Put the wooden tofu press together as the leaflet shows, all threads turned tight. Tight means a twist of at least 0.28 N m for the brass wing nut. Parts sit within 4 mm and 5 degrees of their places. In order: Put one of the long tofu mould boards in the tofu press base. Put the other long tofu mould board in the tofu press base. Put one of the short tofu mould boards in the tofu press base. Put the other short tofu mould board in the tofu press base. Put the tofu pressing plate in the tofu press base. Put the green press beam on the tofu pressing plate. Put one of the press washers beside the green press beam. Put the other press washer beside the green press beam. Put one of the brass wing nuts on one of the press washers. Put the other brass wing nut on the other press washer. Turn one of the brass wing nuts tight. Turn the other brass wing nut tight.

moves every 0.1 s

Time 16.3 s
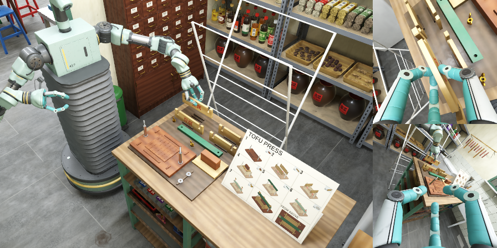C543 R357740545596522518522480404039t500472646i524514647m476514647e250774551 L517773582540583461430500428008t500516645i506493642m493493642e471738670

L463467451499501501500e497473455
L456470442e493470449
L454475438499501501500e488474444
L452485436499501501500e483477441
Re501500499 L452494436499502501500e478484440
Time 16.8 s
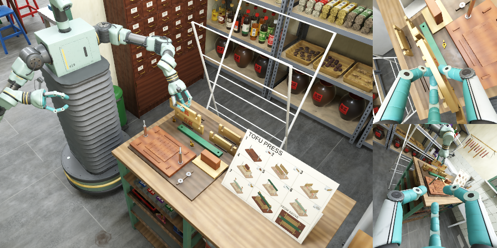C543 R357740545596522518522480404039t500472646i524514647m476514647e250774551 L500762558539583460430498429008t500516645i506493642m493493642e468727650

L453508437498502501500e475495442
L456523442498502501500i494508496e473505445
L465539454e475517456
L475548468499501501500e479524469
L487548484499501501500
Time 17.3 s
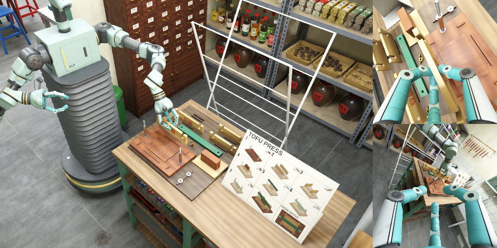C543 R357740544596522518522480404039t500472646i524514647m476514647e250774550 L484773535537583458428497431007t500516645i506493642m493493642e459728630

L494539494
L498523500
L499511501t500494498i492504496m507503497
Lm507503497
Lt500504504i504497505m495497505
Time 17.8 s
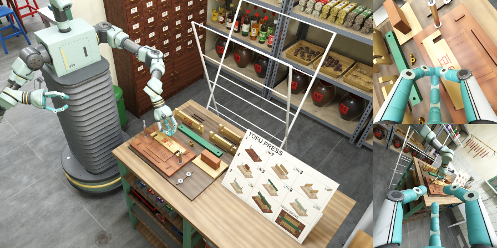C543 R357740545596522518522480404039t500472646i524514647m476514647e250774551 L483784533536583457428496431000t500509643i506497642m494497642e457735629

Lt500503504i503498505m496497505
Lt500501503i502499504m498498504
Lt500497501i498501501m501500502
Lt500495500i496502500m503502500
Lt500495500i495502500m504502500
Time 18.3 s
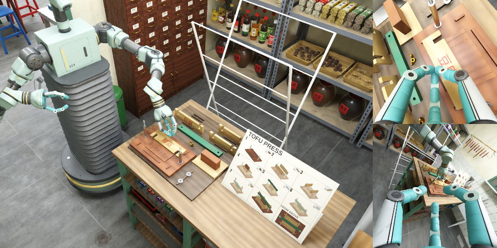C543 R357740545596522518522480404039t500472646i524514647m476514647e250774551 L483783533536583457428496431001t500508647i507496647m492495647e457735629

Lt500495500i496502500m504502500 B501499501
Lt500497500i498501499 B507495506
Lt500495497i493504496m506504497 B517488514
Lt500494497i492505496m506504496 B497502497
hold
